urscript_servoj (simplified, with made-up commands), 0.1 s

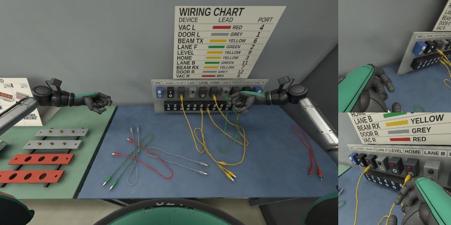R joints 19 50 -3 87 98 -75 3, 481 -295 222, -22 72 -66, 97 24 -5, 11, tips 17 28 106, 17 65 108, 6 43 74, -10 40 66, -22 39 60. L joints 25 65 -24 86 117 -61 -2, 482 290 217, -22 -73 -65, -97 24 5, 11, tips 17 -28 106, 17 -66 108, 6 -43 74, -10 -40 66, -22 -39 60. Torso joints 385. Base. Head 0 45. Camera 89 0 595, 70 0 -72, 0 -100 0
right: servoj([0.3235, 0.8656, -0.0451, 1.5131, 1.7148, -1.3086, 0.0511])
right: rq_move(226)
right: set_thumb([0.017, 0.028, 0.106])
right: set_index([0.017, 0.065, 0.108])
right: set_middle([0.006, 0.043, 0.074])
right: set_ring([-0.010, 0.040, 0.066])
right: set_little([-0.022, 0.039, 0.060])
left: servoj([0.4363, 1.1258, -0.4237, 1.5087, 2.0503, -1.0570, -0.0383])
left: rq_move(226)
left: set_thumb([0.017, -0.028, 0.106])
left: set_index([0.017, -0.066, 0.108])
left: set_middle([0.006, -0.043, 0.074])
left: set_ring([-0.010, -0.040, 0.066])
left: set_little([-0.022, -0.039, 0.060])
set_torso([0.385])
set_base([0.000, 0.000, 0.0000])
set_head([-0.0017, 0.7842])

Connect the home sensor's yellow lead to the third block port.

right: servoj([0.2435, 0.8774, -0.0007, 1.5740, 1.7035, -1.2753, 0.0685])
right: rq_move(225)
right: set_thumb([0.017, 0.028, 0.107])
right: set_middle([0.006, 0.044, 0.074])
right: set_little([-0.021, 0.039, 0.060])
left: servoj([0.4350, 1.1272, -0.4229, 1.5108, 2.0511, -1.0561, -0.0376])
left: rq_move(225)
set_base([0.000, 0.000, 0.0001])
set_head([-0.0015, 0.7822])
